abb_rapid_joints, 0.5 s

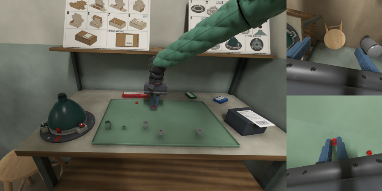R joints 75 36 -114 74 86 -56 46, 852 -286 52, 0 0 -100, 7 100 0, 14. L joints 19 70 -30 124 69 -92 42, 572 438 296, 0 0 -100, 0 100 0, 110. Torso joints 930. Base. Camera 256 -224 401, 90 -1 -44, 1 -100 3
T_ROB_R: MoveAbsJ [75.3,35.9,-113.6,73.7,86.0,-55.6,45.9], vmax, fine, tool0;
T_ROB_R: g_MoveTo 13.8;
T_ROB_L: MoveAbsJ [19.1,70.1,-30.1,124.1,68.8,-92.4,41.9], vmax, fine, tool0;
T_ROB_L: g_MoveTo 110.0;
Set_torso [930.1];
Set_base [0.0,0.0,0.0];

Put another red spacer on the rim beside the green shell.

T_ROB_R: MoveAbsJ [76.2,27.4,-113.5,75.7,83.6,-58.0,60.3], vmax, fine, tool0;
T_ROB_R: g_MoveTo 0.0;
T_ROB_L: MoveAbsJ [19.2,70.0,-30.1,124.1,68.8,-92.5,42.0], vmax, fine, tool0;
